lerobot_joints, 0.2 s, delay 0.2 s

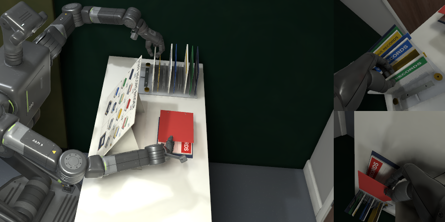R joints 78 11 -80 50 119 -55 110, 621 99 75, 1 100 -3, 6 -3 -100, 0, tips 15 39 124, 23 51 125, 7 51 125, -10 43 56, -22 41 51. L joints 140 100 -122 107 68 -68 21, 423 547 155, 4 9 -100, -98 -21 -5, 10, tips 15 -34 125, 24 -60 125, 6 -59 125, -10 -40 66, -21 -39 60. Torso joints 235. Base. Camera 795 -1130 1383, -12 72 -68, 97 24 9
{"right_j1.pos": 78.3, "right_j2.pos": 10.9, "right_j3.pos": -79.6, "right_j4.pos": 50.1, "right_j5.pos": 118.5, "right_j6.pos": -54.5, "right_j7.pos": 110.0, "right_grip.pos": 0, "right_thumb_x.pos": 15.1, "right_thumb_y.pos": 39.3, "right_thumb_z.pos": 124.4, "right_index_x.pos": 22.9, "right_index_y.pos": 51.4, "right_index_z.pos": 125.5, "right_middle_x.pos": 6.5, "right_middle_y.pos": 50.9, "right_middle_z.pos": 125.4, "right_ring_x.pos": -9.9, "right_ring_y.pos": 43.0, "right_ring_z.pos": 56.2, "right_little_x.pos": -21.6, "right_little_y.pos": 41.5, "right_little_z.pos": 51.1, "left_j1.pos": 139.9, "left_j2.pos": 99.7, "left_j3.pos": -122.0, "left_j4.pos": 107.4, "left_j5.pos": 68.3, "left_j6.pos": -67.6, "left_j7.pos": 21.5, "left_grip.pos": 10, "left_thumb_x.pos": 14.7, "left_thumb_y.pos": -34.4, "left_thumb_z.pos": 124.6, "left_index_x.pos": 24.0, "left_index_y.pos": -59.5, "left_index_z.pos": 125.1, "left_middle_x.pos": 6.3, "left_middle_y.pos": -59.0, "left_middle_z.pos": 124.8, "left_ring_x.pos": -9.9, "left_ring_y.pos": -40.3, "left_ring_z.pos": 65.8, "left_little_x.pos": -21.5, "left_little_y.pos": -39.4, "left_little_z.pos": 59.6, "t1.pos": 234.7, "forward.pos": 0.0, "left.pos": 0.0, "turn_left.pos": 0.0}

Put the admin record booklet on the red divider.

{"right_j1.pos": 78.2, "right_j2.pos": 10.1, "right_j3.pos": -79.5, "right_j4.pos": 48.8, "right_j5.pos": 118.5, "right_j6.pos": -54.7, "right_j7.pos": 109.5, "right_grip.pos": 0, "right_thumb_x.pos": 17.1, "right_thumb_y.pos": 59.2, "right_thumb_z.pos": 116.4, "right_index_x.pos": 20.9, "right_index_y.pos": 42.4, "right_index_z.pos": 121.5, "right_middle_x.pos": 5.5, "right_middle_y.pos": 42.1, "right_middle_z.pos": 120.8, "right_ring_x.pos": -10.0, "right_ring_y.pos": 42.9, "right_ring_z.pos": 56.0, "right_little_x.pos": -21.2, "right_little_y.pos": 41.5, "right_little_z.pos": 51.1, "left_j1.pos": 139.7, "left_j2.pos": 99.6, "left_j3.pos": -122.5, "left_j4.pos": 107.0, "left_j5.pos": 68.8, "left_j6.pos": -67.6, "left_j7.pos": 21.3, "left_grip.pos": 11, "left_thumb_x.pos": 14.8, "left_thumb_y.pos": -34.9, "left_thumb_z.pos": 124.6, "left_index_x.pos": 24.0, "left_index_y.pos": -59.6, "left_index_z.pos": 125.1, "left_middle_x.pos": 6.9, "left_middle_y.pos": -60.0, "left_middle_z.pos": 125.4, "left_ring_x.pos": -9.9, "left_ring_y.pos": -40.3, "left_ring_z.pos": 65.4, "left_little_x.pos": -20.9, "left_little_y.pos": -39.5, "left_little_z.pos": 59.0, "t1.pos": 234.4, "forward.pos": 0.0, "left.pos": -0.1, "turn_left.pos": 0.0}
